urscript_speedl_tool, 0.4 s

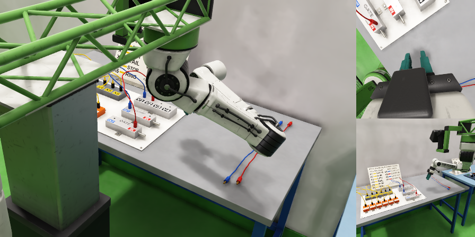R 116 802 1368, -28 91 30, 79 4 61, 26. Base. Camera 1813, 4 53 85, 100 -8 0

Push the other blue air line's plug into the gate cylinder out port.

speedl(in_tool([-0.072, 0.010, -0.023, -0.12, -0.44, 0.31]), a=5)
rq_move(183)
set_base([0.000, 0.000, 0.000])
